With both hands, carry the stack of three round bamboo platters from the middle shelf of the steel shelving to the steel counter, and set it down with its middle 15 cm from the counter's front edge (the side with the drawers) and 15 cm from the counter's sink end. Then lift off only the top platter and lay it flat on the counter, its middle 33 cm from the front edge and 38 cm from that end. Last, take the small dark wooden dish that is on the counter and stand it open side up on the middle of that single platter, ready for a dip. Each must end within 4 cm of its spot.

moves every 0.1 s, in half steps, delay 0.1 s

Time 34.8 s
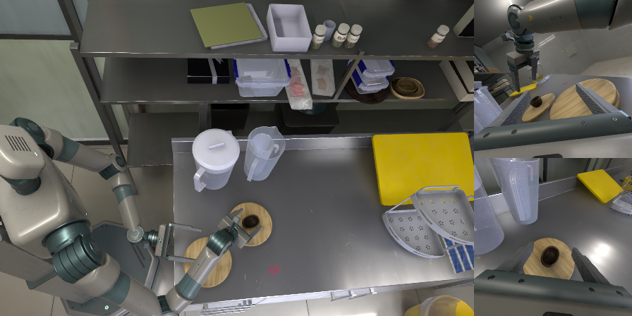C561 R553844360553563556573500431099e468842266 L499855332599497487489542410119e394848416

hold
hold
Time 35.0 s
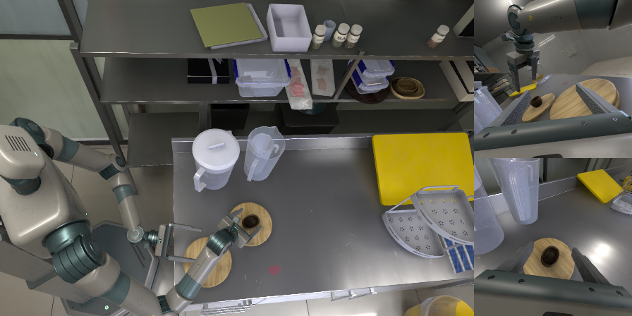C561 R553844360553563556573500431099e468842266 L499855332599497487489542410119e394848416

hold
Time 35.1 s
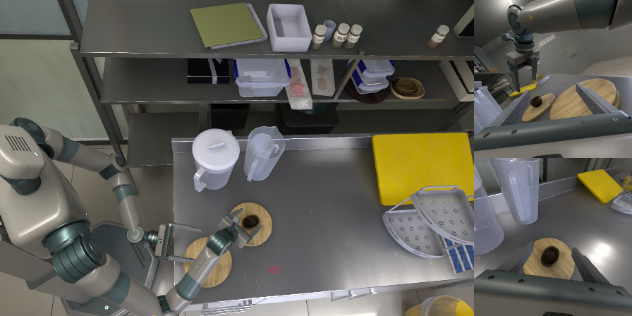C561 R553844360553563556573500431099e468842266 L499855332599497487489542410119e394848416

hold
hold
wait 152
done
